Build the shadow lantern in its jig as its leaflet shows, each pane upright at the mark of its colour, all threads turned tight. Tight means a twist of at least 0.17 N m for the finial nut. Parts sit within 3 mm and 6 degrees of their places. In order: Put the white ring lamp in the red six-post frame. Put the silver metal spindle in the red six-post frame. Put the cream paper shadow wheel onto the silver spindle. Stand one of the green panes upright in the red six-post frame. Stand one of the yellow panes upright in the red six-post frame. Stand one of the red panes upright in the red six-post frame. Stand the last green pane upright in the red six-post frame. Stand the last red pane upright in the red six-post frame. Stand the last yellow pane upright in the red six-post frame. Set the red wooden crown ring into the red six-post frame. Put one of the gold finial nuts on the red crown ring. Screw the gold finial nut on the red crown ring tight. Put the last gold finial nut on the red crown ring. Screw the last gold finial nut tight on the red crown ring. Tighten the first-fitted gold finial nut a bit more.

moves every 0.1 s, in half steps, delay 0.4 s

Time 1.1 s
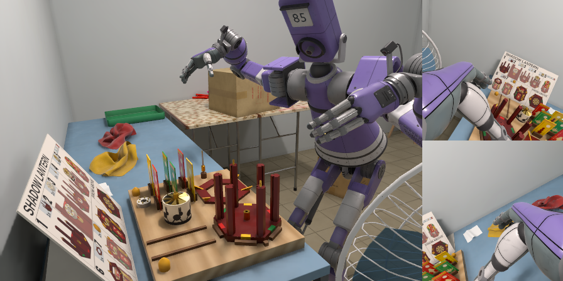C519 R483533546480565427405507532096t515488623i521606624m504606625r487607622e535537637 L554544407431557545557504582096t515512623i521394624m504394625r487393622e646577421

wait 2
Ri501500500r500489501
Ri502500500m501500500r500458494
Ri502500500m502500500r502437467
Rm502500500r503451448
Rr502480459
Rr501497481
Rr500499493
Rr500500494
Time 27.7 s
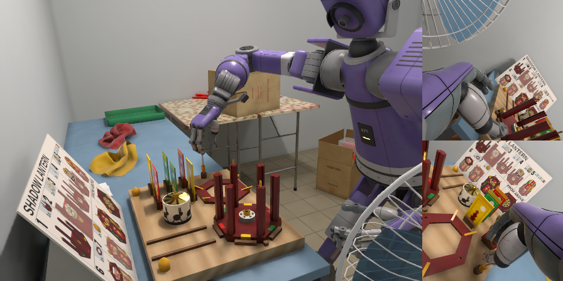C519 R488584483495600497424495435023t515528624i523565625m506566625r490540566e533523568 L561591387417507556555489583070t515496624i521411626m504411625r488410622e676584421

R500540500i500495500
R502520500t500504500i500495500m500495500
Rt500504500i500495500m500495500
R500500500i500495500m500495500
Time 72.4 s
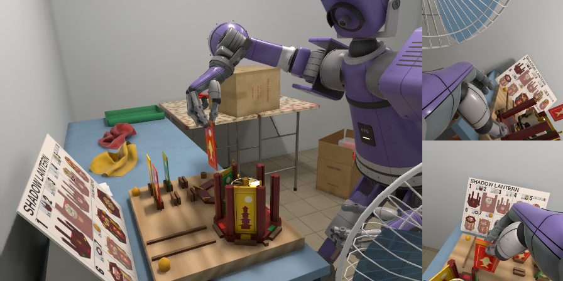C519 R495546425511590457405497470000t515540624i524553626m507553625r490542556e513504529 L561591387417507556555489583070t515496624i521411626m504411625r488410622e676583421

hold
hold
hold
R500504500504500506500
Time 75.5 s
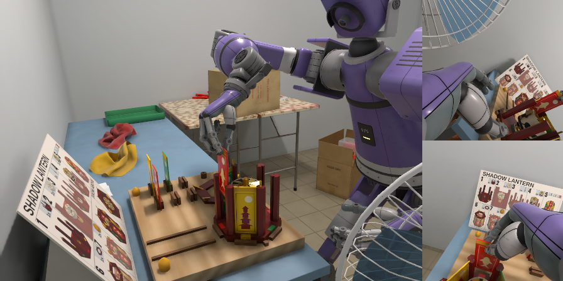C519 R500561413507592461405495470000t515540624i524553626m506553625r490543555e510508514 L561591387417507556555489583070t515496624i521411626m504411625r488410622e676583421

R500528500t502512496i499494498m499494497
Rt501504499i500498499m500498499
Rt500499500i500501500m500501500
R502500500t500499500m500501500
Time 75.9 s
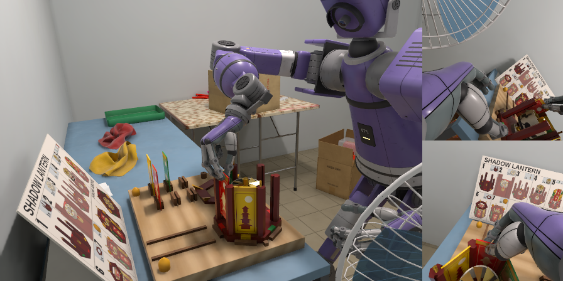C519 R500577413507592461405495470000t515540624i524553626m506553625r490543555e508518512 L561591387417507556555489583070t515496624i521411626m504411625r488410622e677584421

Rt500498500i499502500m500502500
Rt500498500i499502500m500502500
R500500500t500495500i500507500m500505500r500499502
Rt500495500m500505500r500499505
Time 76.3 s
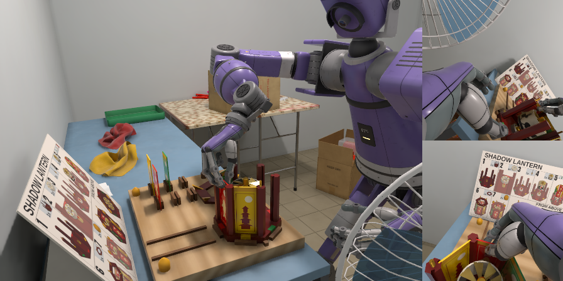C519 R500579413507592461405494470000t515539624i524554626m507554625r490543555e508519512 L561591387417507556555489583070t515496624i521411626m504411625r488410622e676584421

Rm500504500r500499505
Rt500498500r500499505
Ri500501499r500499505
Rr500499505
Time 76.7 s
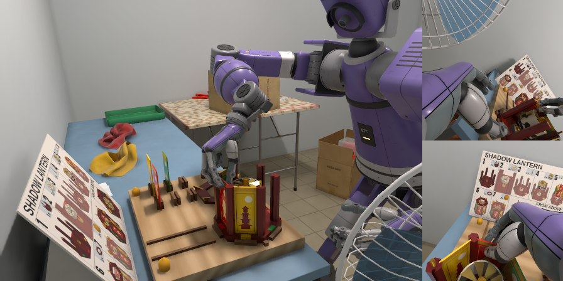C519 R501579413507592461405495470009t515535624i523559626m506559625r490543557e508519512 L561591387417507556555489583070t515496624i521411626m504411625r488410622e676584421

Rr500499503
hold
hold
R500484500t500499500m500501500
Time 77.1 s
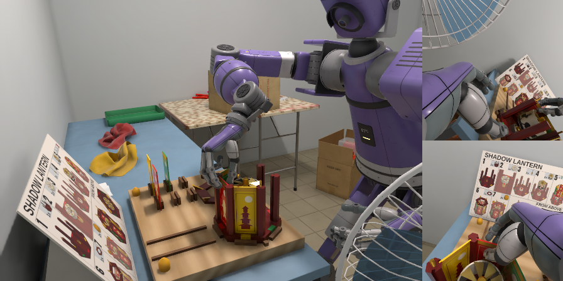C519 R500579413507592461405495470014t515532624i524562625m506562625r490541564e508519512 L561591387417507556555489583070t515496624i521411626m504411625r488410622e676584421

R498466502
R491450511
R482454525
R464472551
R445494574498500498500e510496583
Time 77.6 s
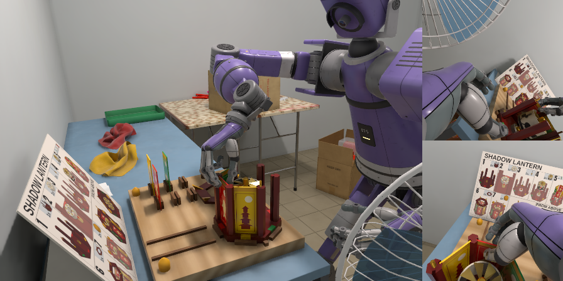C519 R500577413507592461405495470015t515532624i524562625m506562625r490540566e508518512 L561591387417507556555489583070t515496624i521411626m504411625r488410622e676584421

R437508589
R435508591498500498500
R435510591
R435510589498500498500
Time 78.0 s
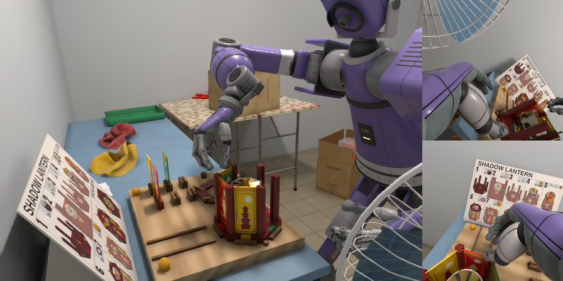C519 R495570420507592461405494470016t515531624i524562625m506562625r490540566e509514519 L561591387417507556555489583070t515496624i521411626m504411625r488410622e676584421

R437510589e527506568
R437508589
R435508589500502498500
R436508587
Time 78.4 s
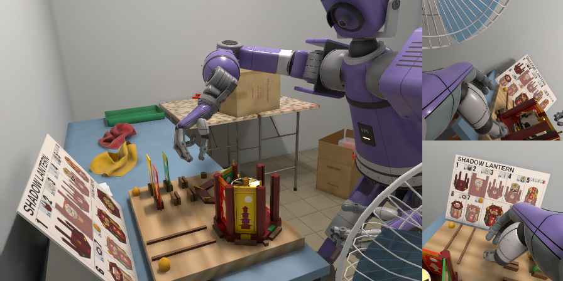C519 R482572439508591459405495470016t515531624i524562625m506562625r490540566e513516538 L561591387417507556555489583070t515496624i521411626m504411625r488410622e676584421

R435508589498500498500
R440512583
R458528559
R480542528500500500500t500503500i500498500m500497500e500508502
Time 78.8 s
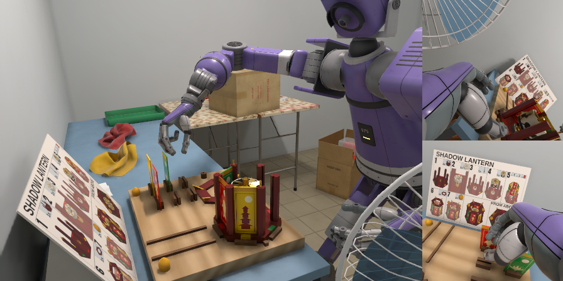C519 R468573457509590458404496471016t515531624i524562625m506562625r490540566e519518550 L561591387417507556555489583070t515496624i521411626m504411625r488410622e676583421

R493546509t500505500i500496500m500495500e498508498
R498534500t500505500m500495500
R500520500t500505500i500496500m500495500
R500506500t500505500i500496500m500495500
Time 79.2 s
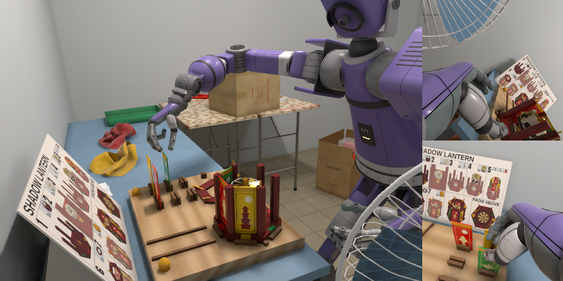C519 R458577471510590457404497471016t515531624i524562625m506562625r490540566e523521557 L561591387417507556555489583070t515496624i521411626m504411625r488410622e676583421

Rt500504500i500496500m500495500
Rt500503500i500496500m500497500
Rt500500499i500496500m500500499
Rt500505499i500499500m500497499
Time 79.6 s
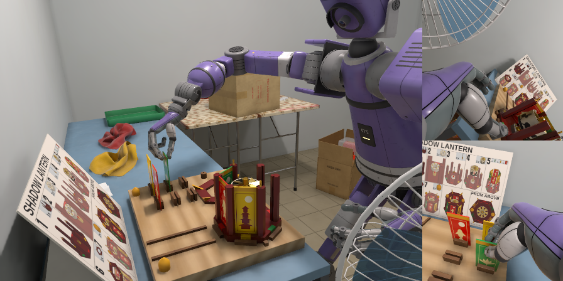C519 R458583472510590457404497471004t515537624i524557625m506556625r490540566e522523556 L561591387417507556555489583070t515496624i521411626m504411625r488410622e677584420

Rt501512496i499498498m499494497r500500499
Rt502518494i498495497m499491496r500500497
R500498500t502518493i498493497m499490495
R500484500r500500497
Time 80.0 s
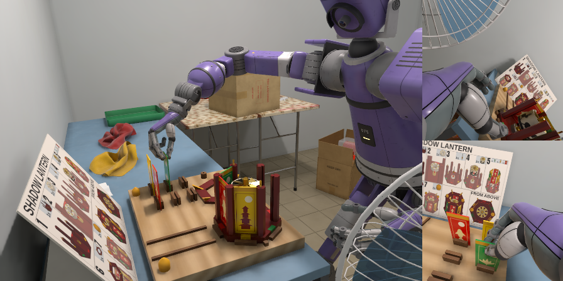C519 R458584472510590457404497471001t515538625i524553626m507554626r490540566e522523556 L561591387417507556555489583070t515496624i521411626m504411625r488410622e677584420

R502466500r500500497
R504448496500502500500
R511440489500506500500r500500497
R532442472500514498500
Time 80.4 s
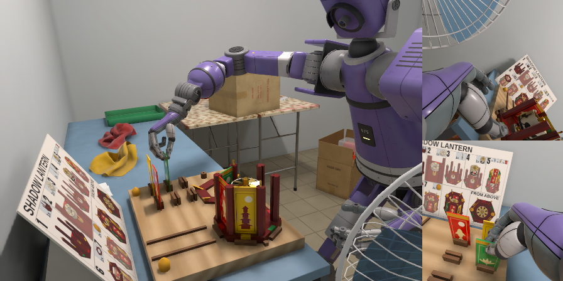C519 R458583472510590457404497471000t515541624i523554625m507554626r490540563e522523556 L561591387417507556555489583070t515496624i521411626m504411625r488410622e677584421

R555446452500524498500r500501497
R568450439500530500500
R571450434500532502500e483466467
R571452434500532500500r500501499e478456453
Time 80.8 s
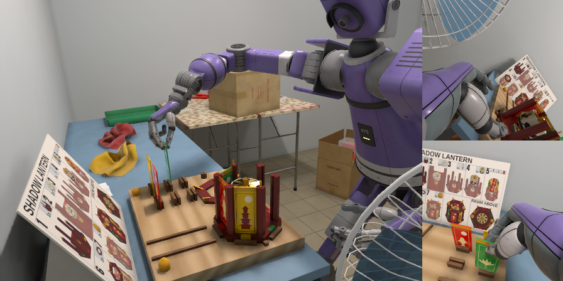C519 R459573470509590457404497474000t515541624i523554625m507554626r490540559e523520557 L561591387417507556555489583070t515496624i521411626m504411625r488410622e677584420

R573452432500532500500
R575454432500532498500
R573452434500532498500
R573452434502532498500
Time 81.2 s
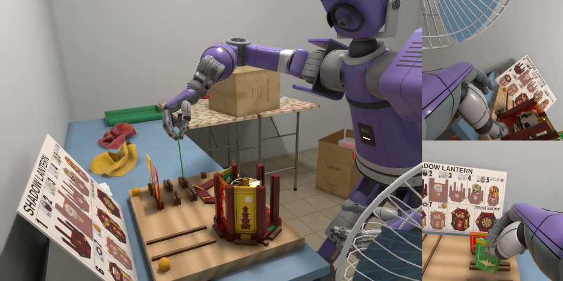C519 R474561457498590456400496497000t515541624i523554625m507554626r490542557e521512551 L561591387417507556555489583070t515496624i521411626m504411625r488410622e676584421

R573454434502532498500e489436386
R577454430500532500500e500434374
R575460430500532500500
R575470430502534498500r499501499
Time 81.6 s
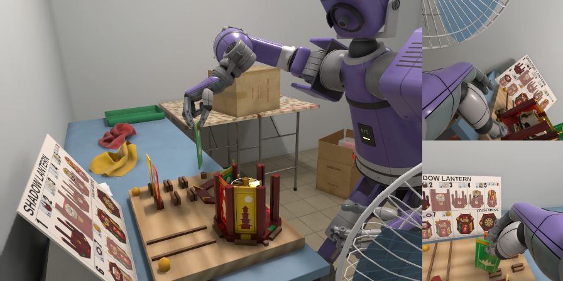C519 R487553445489590457401496517000t515541624i523554625m507554626r490542556e517505539 L561591387417507556555489583070t515496624i521411626m504411625r488410622e677584421

R579476428502534498500
R581488426500532500500
R581498426500532500500
R577504430500530500500
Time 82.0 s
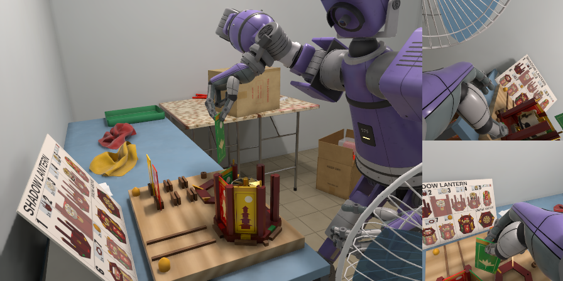C519 R502544431480590461408496539000t515541624i523554625m507554626r490542556e516492515 L561591387417507556555489583070t515496624i521411626m504411625r488410622e676584421

R566508439500526500500
R543512459500518500500
R524514478
R508510493
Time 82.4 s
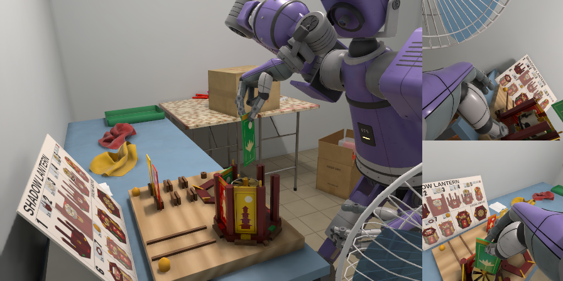C519 R518542417471590467420496560000t515541624i523554625m507553626r489543555e523487487 L561591387417507556555489583070t515496624i521411626m504411625r488410622e676584421

hold
hold
hold
R498506500502494502500
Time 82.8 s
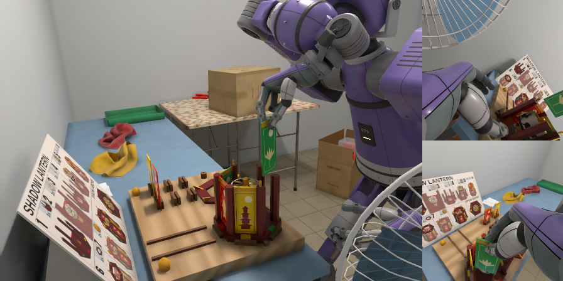C519 R526544409468590470427496568000t515541624i523554625m507553626r489543555e530489472 L561591387417507556555489583070t515496624i521411626m504411625r488410622e676583421

R498514500504488504500
R500520500504488504500
R500520500e502500498
R500514500t500516493e502500498
hold
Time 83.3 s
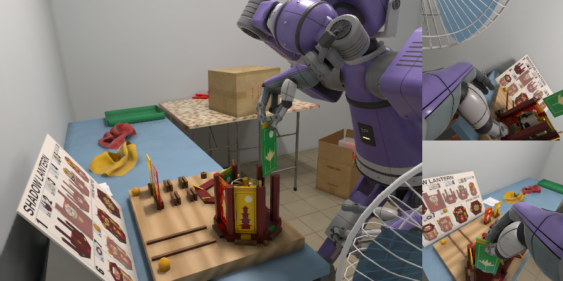C519 R526545409468590470425495566000t515541624i523554625m507553626r489543555e530489471 L561591387417507556555489583070t515496624i521411626m504411625r488410622e676584421

hold
hold
hold
R498502500500502500500
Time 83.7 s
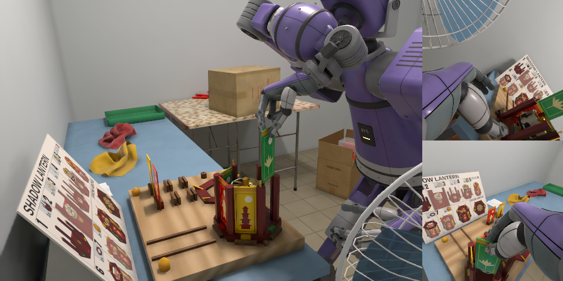C519 R526548409468590470422493563000t515541624i523554625m507553626r489543555e530489471 L561591387417507556555489583070t515496624i521411626m504411625r488410622e676584421

R498506500
R500510500
R500512500e494512496
R500512500e492516497
R500508500e492514499
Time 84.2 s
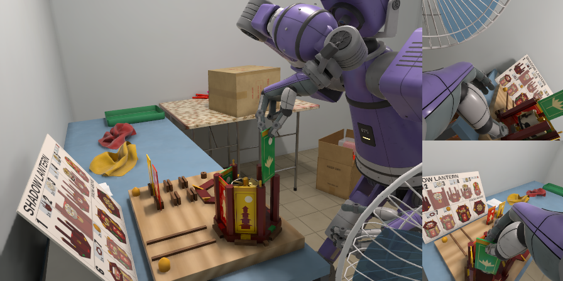C519 R526548409468590470423493563000t515541624i523554625m507553626r489543555e530490471 L561591387417507556555489583070t515496624i521411626m504411625r488410622e676584421

Re498506498
hold
hold
R500516500
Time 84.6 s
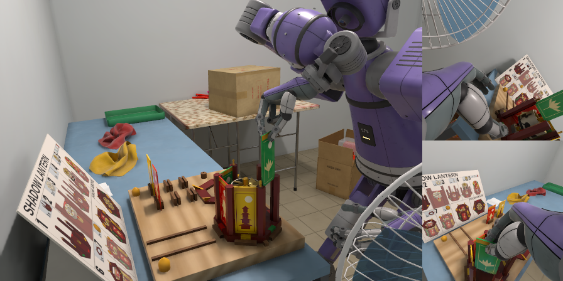C519 R526551409468590470423493563000t515541624i523554625m507553626r489543555e529492470 L561592387417507556555489583070t515496624i521411626m504411625r488410622e676583421

R500534500500500502500
R502554500e485546485
R502566500e475572484
R500580500e473594482
R500586500e475600486 Le500500500
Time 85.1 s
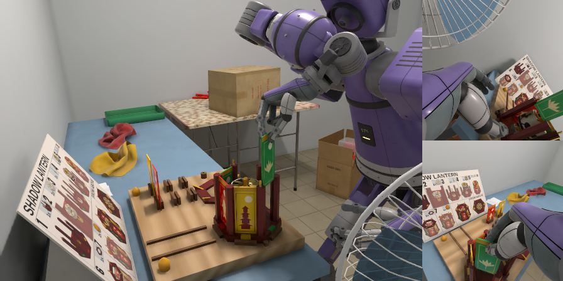C519 R526552409468590470423493563000t515541624i523554625m507553626r489543555e529493470 L561591387417507556555489583070t515496624i521411626m504411625r488410622e676584421

R500578500e483592489
R500560500e490570495
R500540500
R500526502t501512496i499495498m499493497
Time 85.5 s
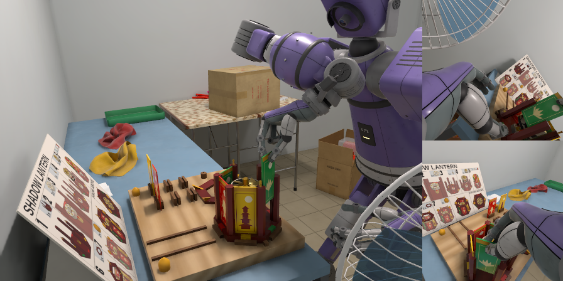C519 R526565409467590471423492563000t515541624i523554625m507553626r489543555e524506467 L561591387417507556555489583070t515496624i521411626m504411625r488410622e676583421

R500512500t500504499i500498499m500498499
Rt500499500i500501500m500501500
Rt500499500i500502500
Rt500499500i500502500m500502500
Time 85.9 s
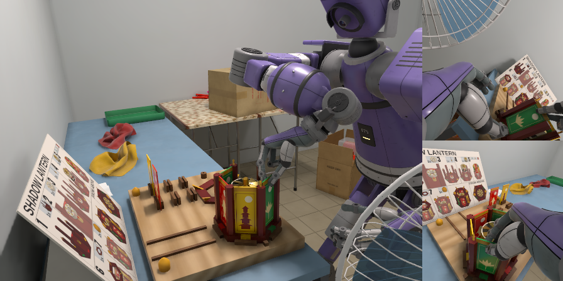C519 R526579409467590471423492563000t515541624i523554625m507553626r489543555e522521465 L561591387417507556555489583070t515496624i521411626m504411625r488410622e677584420

Rt500498500i500502500m500502500
Rt500494499i500505500m500507499r500499502
Rt500494500r500499505
Ri500504500
Rr501499505
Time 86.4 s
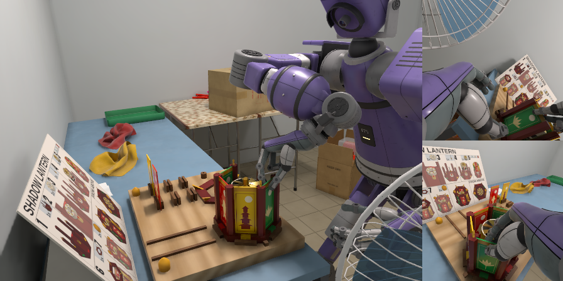C519 R526580409467590471423492563002t515538624i524556625m507555626r489543555e522521465 L561591387417507556555489583070t515496624i521411626m504411625r488410622e677584420

Rr501499505
Rr500499505
Rr500499503
hold
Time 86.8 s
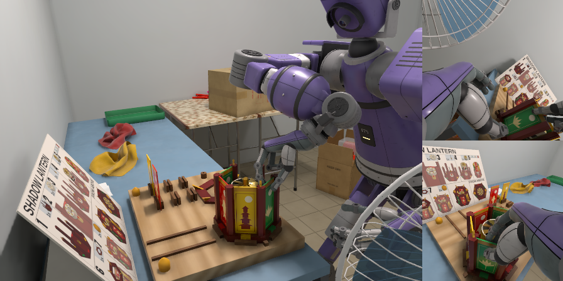C519 R526580409467590471423492563014t515532624i524561625m507562625r489542560e522521465 L561591387417507556555489583070t515496624i521411626m504411625r488410622e677584420

hold
R500482500t500499500
R500464502
R492448505502498500500
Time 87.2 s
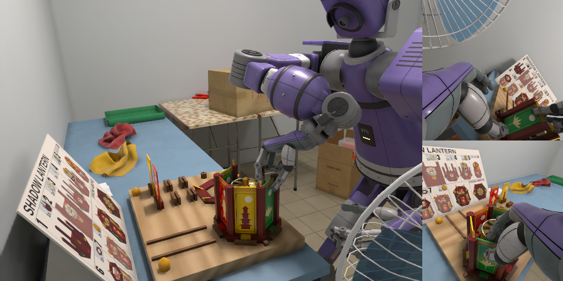C519 R526580409467590471423492563015t515532624i524562625m507562625r490540566e522521465 L561591387417507556555489583070t515496624i521411626m504411625r488410622e677584420

R479446510508492499500
R455458519516484499500
R438476529522478496500e482450554
R426486536526474496500e480452560
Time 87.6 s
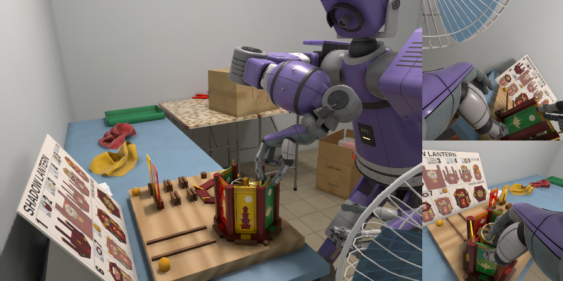C519 R526574410467590471423492563016t515531624i524562625m507562625r490540566e522518466 L561591387417507556555489583070t515496624i521411626m504411625r488410622e677584420

R424488536528472496500
R424494536528472494500
R424498534528472494500
R424502534528472496500
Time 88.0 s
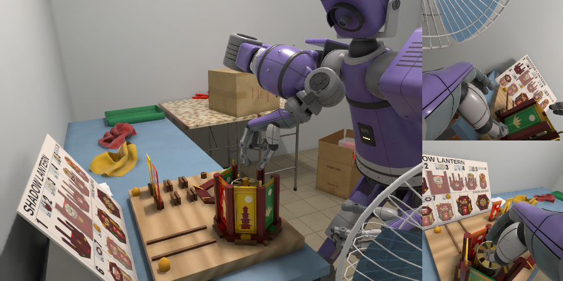C519 R515567415472594479415486550016t515531624i524562625m507562625r490540566e518508476 L561591387417507556555489583070t515496624i521411626m504411625r488410622e676583421

R426508534528472496500
R426510536526474496500
R424512536526474496500
R426512534526472496500
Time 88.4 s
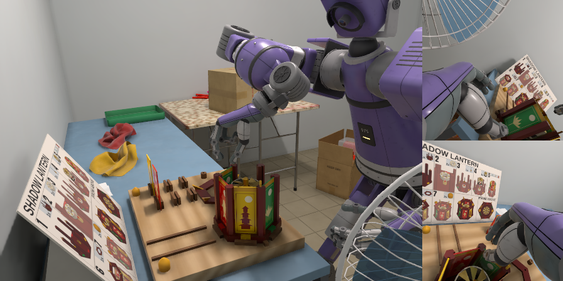C519 R499567423479598494406481529016t515531624i524562625m507562625r490540566e514505488 L561591387417507556555489583070t515496624i521411626m504411625r488410622e676583421

R428514533528472496500
R428514533528472496500
R428514533526472496500
R426514534526472496500
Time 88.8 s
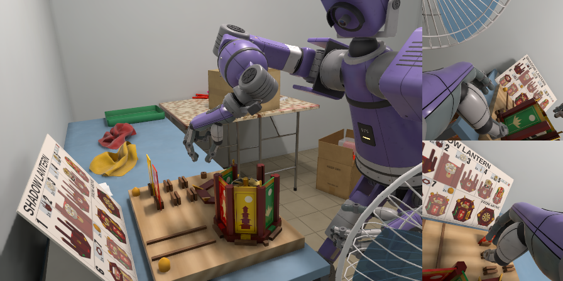C519 R486569429482598507402481509016t515531624i524562625m507562625r490540566e513505495 L561591387417507556555489583070t515496624i521411626m504411625r488410622e676583421

R426514536526472496500
R426514536528472496500
R432518533526474498500
R451530522522478498500
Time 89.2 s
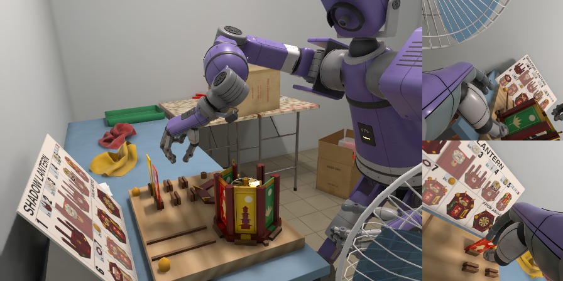C519 R469572438482595524402485484016t515531624i524562625m507562625r490540566e511506502 L561591387417507556555489583070t515496624i521411626m504411625r488410622e676583421

R477544512516482497500t500503500i500499501m499498501
R494544502508490499500t500506500i500496501m499496501
R498536500i500495500m500495500
R500522498t500505500i500493500m500494500
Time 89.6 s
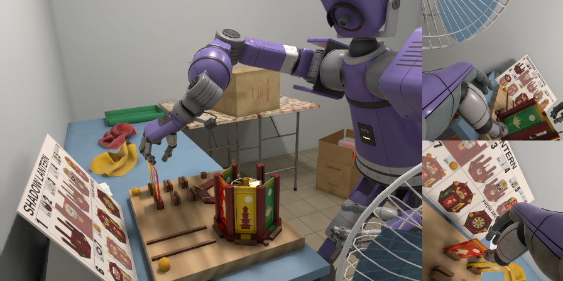C519 R457575444479591536406492466016t515531624i524562625m507562625r490540566e510508504 L561591387417507556555489583070t515496624i521411626m504411625r488410622e676583421

R500508498500500500500t500505500i500493500m500494500
Rt500505500i500494500m500494500
Rt500502500m500498499
Rt501507497i499495498m500497498
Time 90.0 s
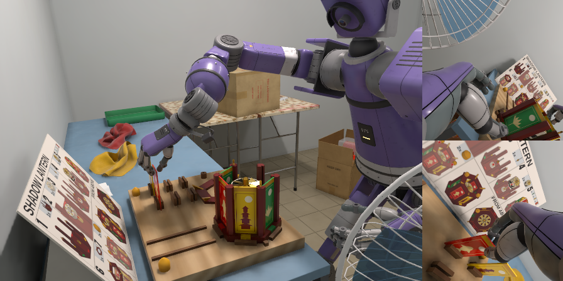C519 R455583445477589540409495460007t515536625i524558626m506558626r490540566e509512503 L561591387417507556555489583070t515496624i521411626m504411625r488410622e676583421

Rt502514494i498493496m499495496r500500497
Rt502519492i497491496m499493496
Rt502517493r500500497
R500496500r500500497
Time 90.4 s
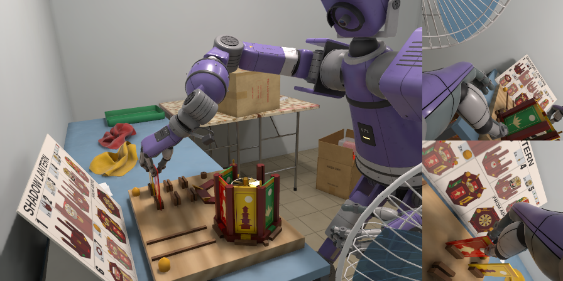C519 R455583445477589540409495460000t515538625i524553627m506553626r490540566e509513503 L561591387417507556555489583070t515496624i521411626m504411625r488410622e676583421

R500482500t502516494i498490496
R502464500r500500497
R508446499
R520436495r500501497
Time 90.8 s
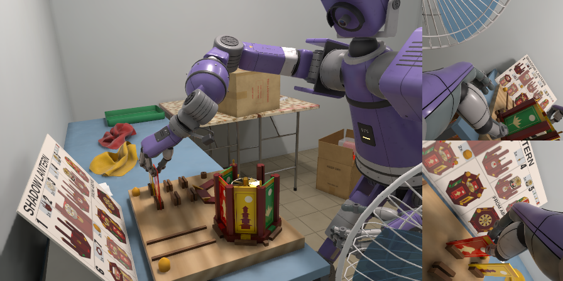C519 R455583445477589540409495460000t515540624i523553626m506553625r490540562e509513503 L561591387417507556555489583070t515496624i521411626m504411625r488410622e676583421

R547434486
R574438476e518448495
R590440471r500501499
R594440471
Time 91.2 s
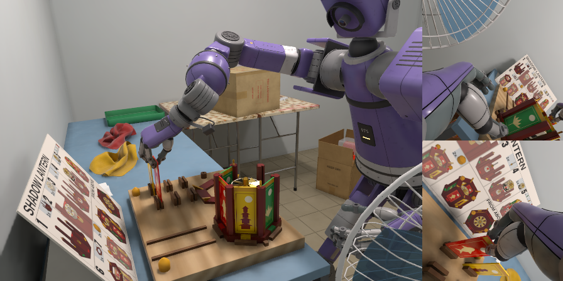C519 R457574444477589540409494460000t515540624i524552626m506553625r490541558e510507504 L561591387417507556555489583070t515496624i521411626m504411625r488410622e676583421

R594442471
R596440471r500501499
R598440469
R596442471
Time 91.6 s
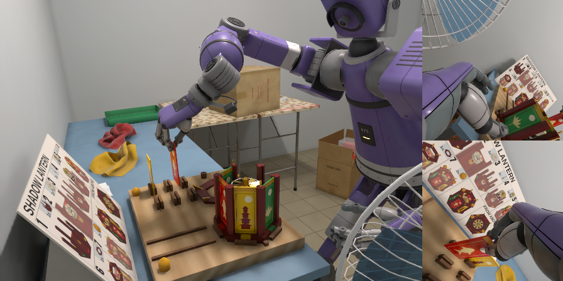C519 R471562440477589539409494460000t515540624i524552626m506553625r490542557e513499503 L561591387417507556555489583070t515496624i521411626m504411625r488410622e676583421

R598444469
R602450468
R604468468
R608482466
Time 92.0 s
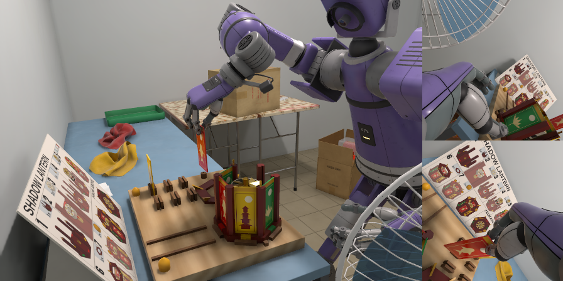C519 R490550434477589539409494460000t515540624i524552626m506553625r490543556e518491499 L561591387417507556555489583070t515496624i521411626m504411625r488410622e676583421

R602498468e538480443
R592506471
R565512481
R535514489
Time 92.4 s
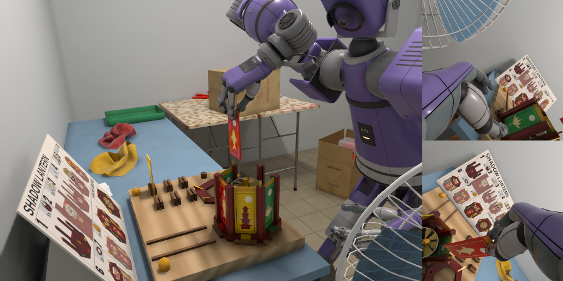C519 R514542427477589539409494460000t515540624i524552626m506553625r490543556e526482489 L561591387417507556555489583070t515496624i521411626m504411625r488410622e676583421

R512510497
hold
hold
hold
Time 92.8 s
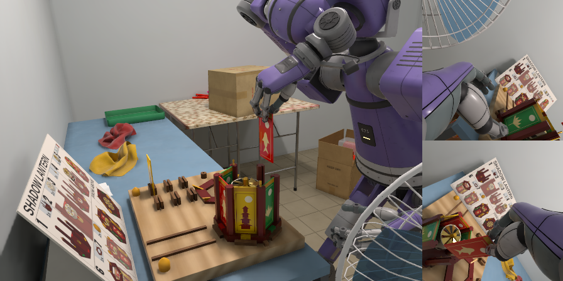C519 R528543423477589540409494460000t515540624i524552626m506553625r490543556e531480481 L561591387417507556555489583070t515496624i521411626m504411625r488410622e676583421

R498508498498504502500
R498518496498506504500e495518484
R498524496498506504500e489526483
R500520498e485526489
R500512500
